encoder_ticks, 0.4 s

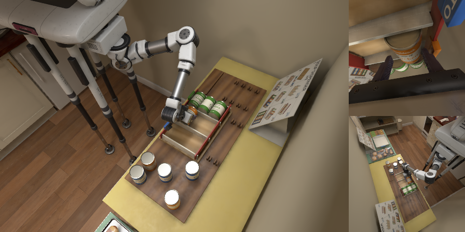R joints -25 111 110 119 88 103 12, 637 -67 100, 12 63 -77, -98 18 0, 69. Torso joints 678. Base. Camera 905 -682 1093, -28 48 -83, 91 42 -6
1761,3311,3295,3402,3051,3215,2181,69,678,0,0,2048

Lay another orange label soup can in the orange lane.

1753,3322,3281,3409,3038,3221,2183,69,678,0,0,2048
